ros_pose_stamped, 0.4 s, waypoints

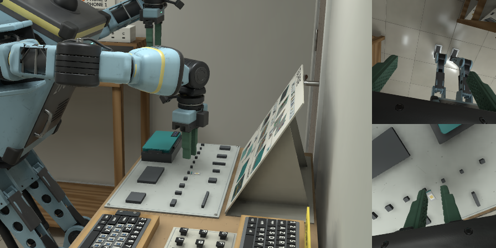R 532 -244 906, 0 0 -100, 29 96 0, 22. L 329 231 1105, 0 0 -100, 0 -100 0, 110. Base. Camera 757 -1616 1405, -16 94 -29, 98 17 1
right_pose: {position: {x: 0.5322, y: -0.2440, z: 0.9058}, orientation: {x: -0.145, y: -0.989, z: 0.002, w: 0.001}}
right_gripper: {position: 0.0220}
left_pose: {position: {x: 0.3287, y: 0.2305, z: 1.1050}, orientation: {x: -1.000, y: 0.000, z: 0.000, w: 0.000}}
left_gripper: {position: 0.1100}
base: {forward: 0.0000, left: 0.0000, turn_left: 0.000}

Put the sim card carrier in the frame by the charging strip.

right_pose: {position: {x: 0.5399, y: -0.2643, z: 0.8935}, orientation: {x: 0.016, y: -1.000, z: 0.001, w: -0.003}}
left_pose: {position: {x: 0.3287, y: 0.2307, z: 1.1051}, orientation: {x: -1.000, y: 0.000, z: 0.000, w: 0.000}}
base: {forward: 0.0000, left: 0.0001, turn_left: 0.000}
